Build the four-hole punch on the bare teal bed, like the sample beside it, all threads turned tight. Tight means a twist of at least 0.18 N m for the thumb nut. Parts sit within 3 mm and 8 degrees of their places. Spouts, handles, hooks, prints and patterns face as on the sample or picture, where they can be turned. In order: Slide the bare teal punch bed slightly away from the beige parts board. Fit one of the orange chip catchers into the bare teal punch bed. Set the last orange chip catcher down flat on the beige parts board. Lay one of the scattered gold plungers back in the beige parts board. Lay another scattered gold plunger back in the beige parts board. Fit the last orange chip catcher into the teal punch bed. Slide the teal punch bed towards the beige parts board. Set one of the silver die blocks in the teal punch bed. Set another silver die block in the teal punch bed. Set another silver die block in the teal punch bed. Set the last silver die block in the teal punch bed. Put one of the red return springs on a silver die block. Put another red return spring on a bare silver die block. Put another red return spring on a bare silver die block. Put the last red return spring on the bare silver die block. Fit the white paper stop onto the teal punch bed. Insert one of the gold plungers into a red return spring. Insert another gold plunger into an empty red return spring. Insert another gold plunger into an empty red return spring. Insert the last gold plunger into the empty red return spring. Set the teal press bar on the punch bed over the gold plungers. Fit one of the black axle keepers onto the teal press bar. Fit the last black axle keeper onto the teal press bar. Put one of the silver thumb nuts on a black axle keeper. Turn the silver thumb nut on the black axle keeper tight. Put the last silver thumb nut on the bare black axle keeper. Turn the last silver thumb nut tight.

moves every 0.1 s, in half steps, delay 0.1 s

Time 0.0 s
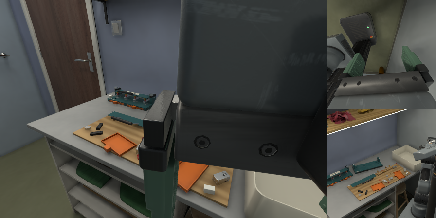C524 R514524265500600500598500481094e430461257

hold
B500500495
B500500483
B500500467
B500500451
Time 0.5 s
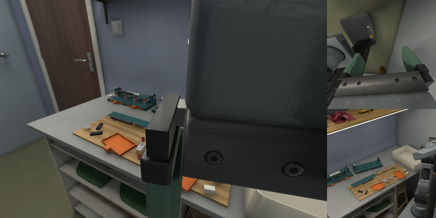C524 R514524261500600500598500478094e430461257

R500500497 B500500439
B500500433
B500500431
B500500431
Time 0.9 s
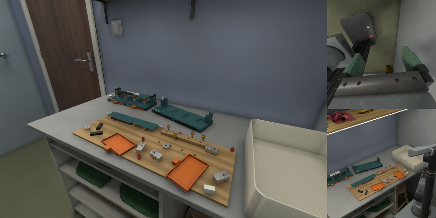C524 R516524241500600500592500460094e433461253

B500500437
B500500447
B500500461
B500500476
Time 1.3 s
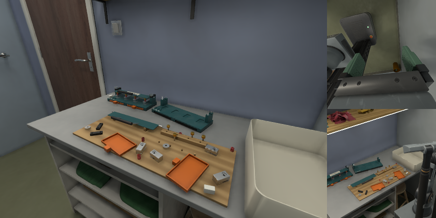C524 R515524222500600500583500445094e435461248

R501500503 B502500493
B510500504
B523500510
B537501515
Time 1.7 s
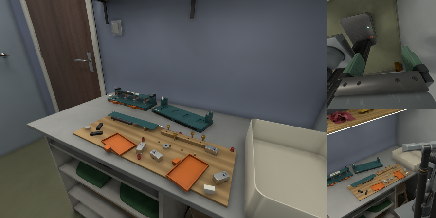C524 R516524222500600500582500443094e436461248

B549501518
B556501519
B560501520
R502500504 B558501521
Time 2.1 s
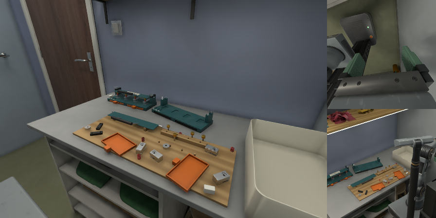C524 R529524247500600500585500447094e446461266

B554501519
B545501516
B534501512
R498500496 B520500506
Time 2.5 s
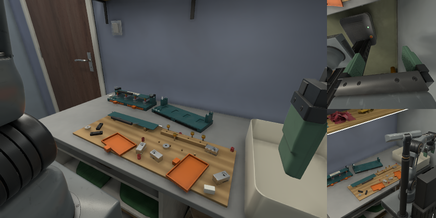C524 R541524272500600499588500452094e458461288

hold
hold
hold
hold
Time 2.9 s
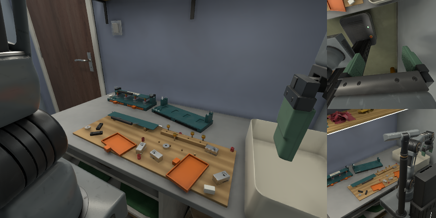C524 R542524275500600500588500453094e460461293

hold
hold
R483506522497496500460
R464514546496494502460
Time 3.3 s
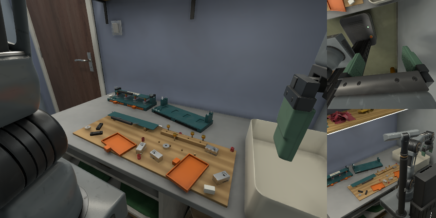C524 R542524275500600499588500453094e460461293

R449518564495494503460
R441522575495492503500
R436522582495492503500
R433522582495492503460
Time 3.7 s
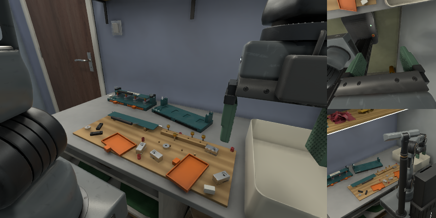C524 R530528290498600495591500458081e450460296

R436522582495494503460
R436524582496494502463
R434524583496492502500
R434524583496492502500
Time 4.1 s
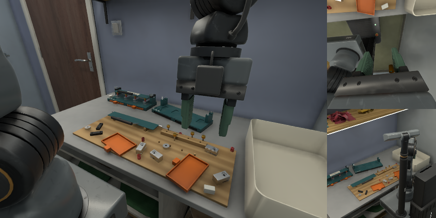C524 R516533308497599490593499463045e439459296

R434524583498496503500
R436522584
R435524586
R436524584
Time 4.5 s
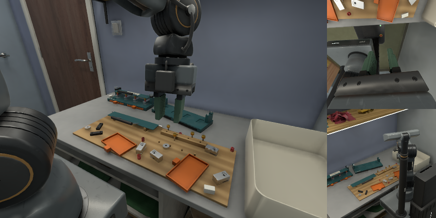C524 R502538326497599488594499466030e435459293

R436522584
R436522584
R436524584
R438522581
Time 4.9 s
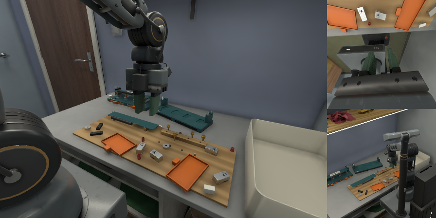C524 R488543344497599488594499466030e438459292

R447518570
R459514555
R478508531
hold
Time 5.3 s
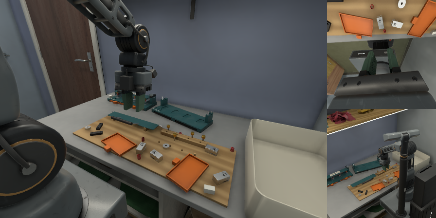C524 R478547358497599488594499466030e442459297

hold
hold
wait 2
R502500501
hold
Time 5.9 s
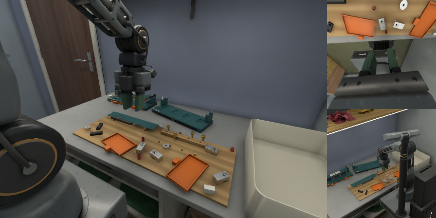C524 R478547358496599489594500466030e442459298

R503500500
hold
hold
R514486511507504498497
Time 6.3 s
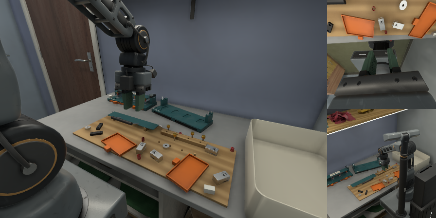C524 R478547358496599489594500466030e443459298

R534474524514510496500
R557480540515512494500
R576494555515510494500
R587504561516510492500
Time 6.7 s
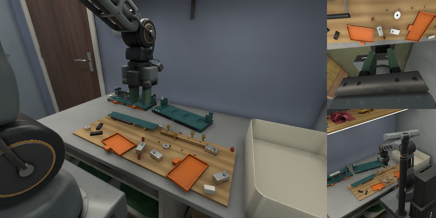C524 R485544363498600497592500460030e444459300

R590508561516512492500
R588510559515510491500
R587514561516510490500
R588514562516512490500
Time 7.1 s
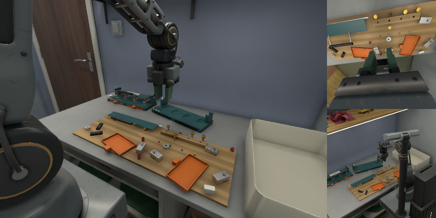C524 R506545378505600509588500453027e456463314

R590516561516512490500
R588518559516510490500
R587518561516510490500
R588520562516512490500
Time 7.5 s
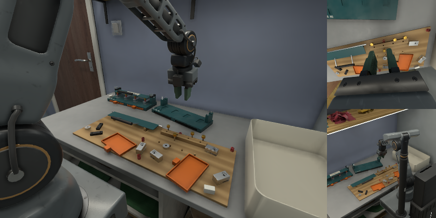C524 R523548389512598518584500446027e465467322

R590522561516512490500
R587524558514510488500
R587526558514510488500
R584534559514512488500
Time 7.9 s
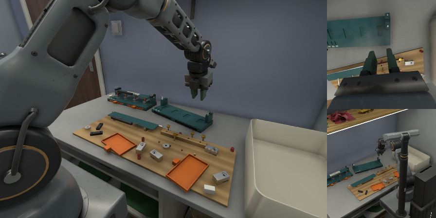C524 R542553402521594527580500440027e476477332

R574544551514512488500
R554550538514510488500
R531546522511510489500
R513528510508506493500
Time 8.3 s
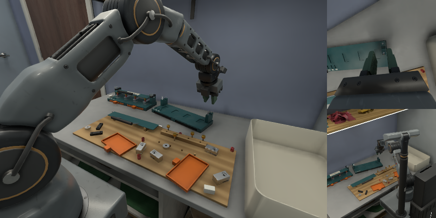C524 R558562412530589534575500433027e485489339

R502510504502502497500
hold
hold
hold
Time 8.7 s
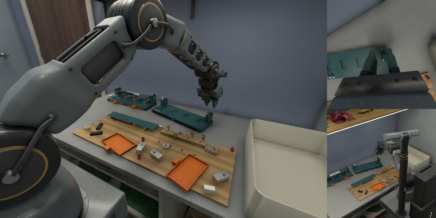C524 R560566414534587536572500431027e486491341

hold
R499518502
R500536503
R500550503
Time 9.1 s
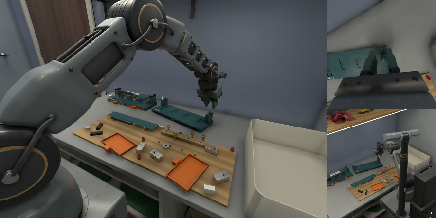C524 R560568414534587536573500431027e486491341

R500554500
R500556500
R500554500
R500544500
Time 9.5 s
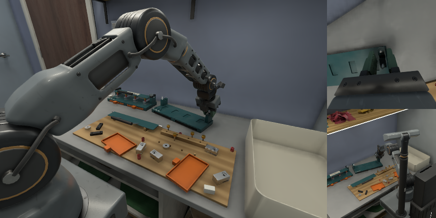C524 R560580414534587536573500431027e489496343

R500532500
R500516500
hold
hold
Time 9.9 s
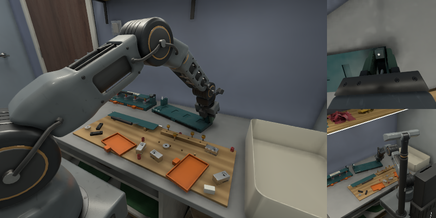C524 R560586414534587536573500431027e490499345

R498500499500500500479
hold
hold
hold
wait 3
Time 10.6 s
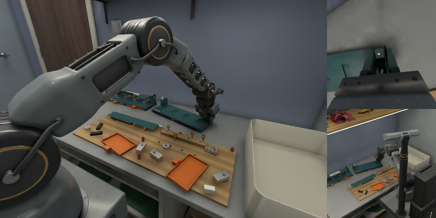C524 R560586414534587536573500431026e490499345

hold
hold
hold
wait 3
R503500505500498500500
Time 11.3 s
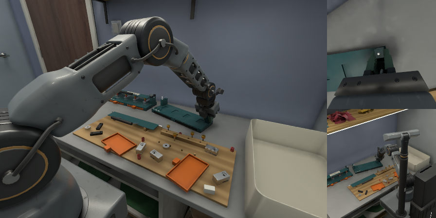C524 R560586414534587536573500431016e490499345

R507500511500496500500
R510500516500494500500
R512500520500494500500
R514500524500492500500
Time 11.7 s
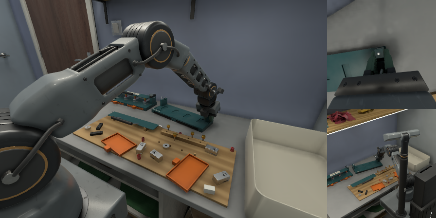C524 R561586416533587538575500434016e491501345

R518500529500490500500
R518500532499490502500
R516500531499490502500
R515500527499492502500
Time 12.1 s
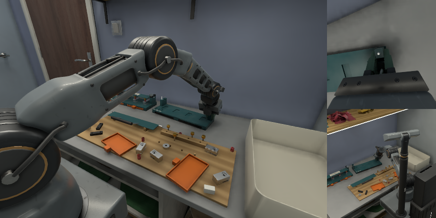C524 R565586422530586541581500442016e493508347

R511500521499494502500
R508502519499496502500
R504502514
hold
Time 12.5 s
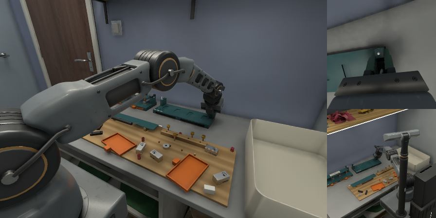C524 R567586426527586543585500447016e495515349

R500502503499502502500
hold
R499502502
R500500500500500500500
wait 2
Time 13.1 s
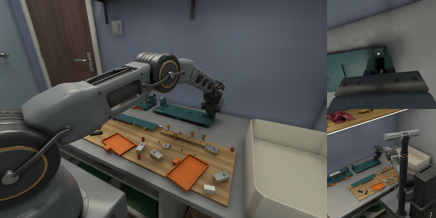C524 R567586427527586543585500447016e496516349

hold
R500500500500500500500
hold
hold
hold
R500500500500500500511
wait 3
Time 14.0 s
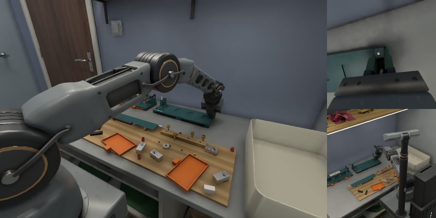C524 R568586427527586544585500448016e496516349

hold
hold
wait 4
R498500499498502503500
R498500499496504502500
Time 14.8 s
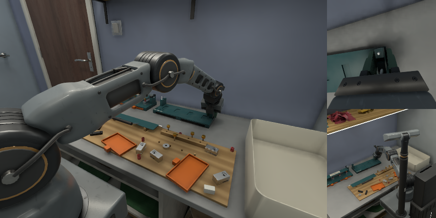C524 R568586427527586544585500447027e496516349

hold
hold
R500500500
hold
R500486500
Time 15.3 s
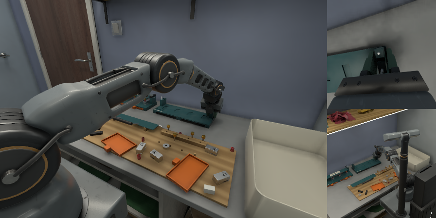C524 R567586427527587542584499446027e496517349

R500460500
R498432499
R497410498500500500507
R484418475496514505500
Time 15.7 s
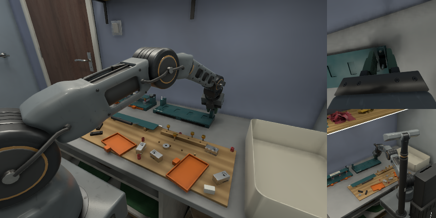C524 R567578427527587542584499446027e495512348

R463444443492534507500
R446474419490548510500
R439496409489552511500
R438508408489552514500
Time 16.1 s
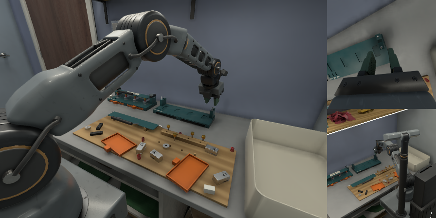C524 R560565416531589532571500429034e488494343

R437512409490552515500
R436514406492552514500
R437516409493552515500
R437516409495552516500
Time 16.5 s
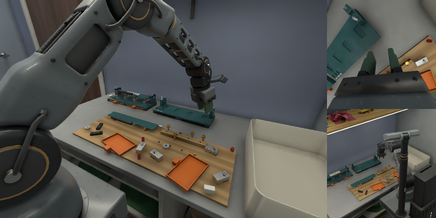C524 R547567396531594514539500408034e479480335

R437518409495552516500
R435518408496552518500
R434520410499554517500
R434520412502552517500
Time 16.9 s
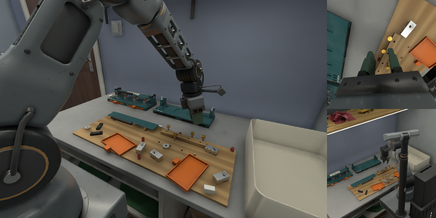C524 R533570377523597501501500400034e472472327

R434522412502552517500
R436522414502552517500
R437526415505554517500
R445530428508554516500
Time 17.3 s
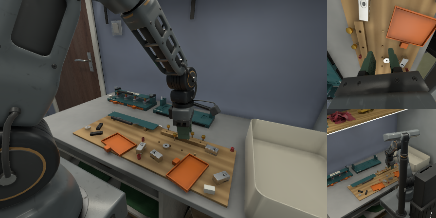C524 R519574358510599496464500407034e467467319

R458532449507552513500
R477524471505538509500
R491512488
hold
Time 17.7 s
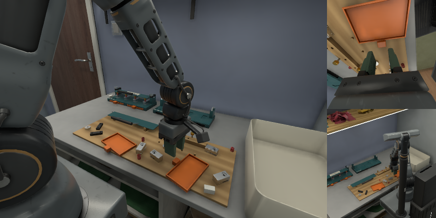C524 R510580347500600500433500426034e466465314

R500500503500500500500
hold
R500500500
R500508500
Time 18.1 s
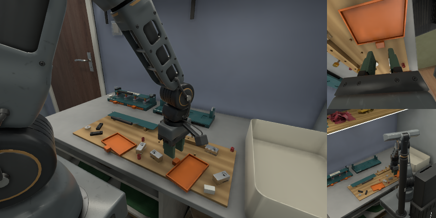C524 R510580347500600500432500427034e466465314

R500522500
R502534501
R502540501
R502534501
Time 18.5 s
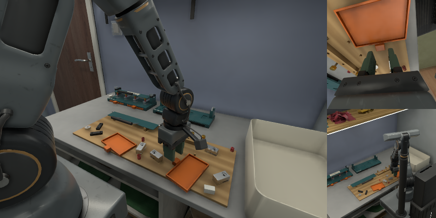C524 R510585347500600500432500427034e469467316

R500526500
R500516500
hold
hold
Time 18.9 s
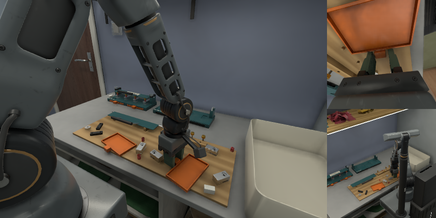C524 R510591347500600500432500427034e473469319

R500498500500500500480
hold
R500500500
hold
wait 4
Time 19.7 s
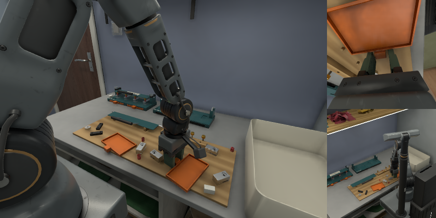C524 R510591347500600500432500427034e473469319

hold
hold
hold
hold
R500476500
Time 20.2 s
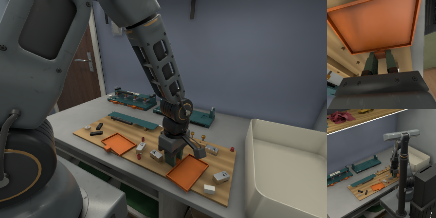C524 R510591347500600500432500427023e473469319

R499450502500496500500
R495432516500474500500
R490430535500452500500
R483448558500442500500
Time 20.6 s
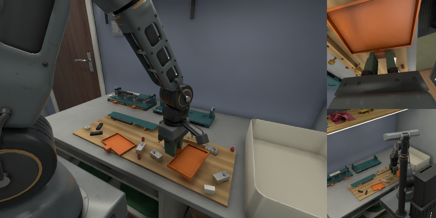C524 R509580349500600500442500418023e467466316

R476470578500438500500
R475488590500438500500
R476494588500440500500
R475496587500440500500
